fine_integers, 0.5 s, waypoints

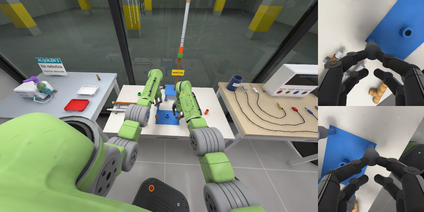R 586 105 827, 0 0 -100, -70 -71 0, 11, tips 18 -11 146, 18 16 146, -18 13 147, -18 -13 147. L 631 305 827, 0 0 -100, -50 -87 0, 12, tips 19 14 146, 18 -13 147, -18 -12 147, -18 13 147. Base. Camera 106 35 1460, 60 28 -75, 42 -91 0
58596,10546,82714,29048,-11960,-9,1055,1827,-1077,14641,1842,1578,14630,-1842,1299,14670,-1842,-1288,14658,63127,30499,82674,30365,-8048,-4,1158,1851,1434,14622,1842,-1324,14740,-1842,-1163,14674,-1842,1315,14652,0,0,0

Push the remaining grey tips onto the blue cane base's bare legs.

58388,10585,80796,29047,-11965,-21,0,1827,-415,14613,1842,832,14717,-1842,384,14679,-1842,-373,14668,62891,30459,80781,30342,-8062,-30,628,1848,788,14611,1842,-1418,14738,-1842,-351,14680,-1842,397,14662,-3,4,-3
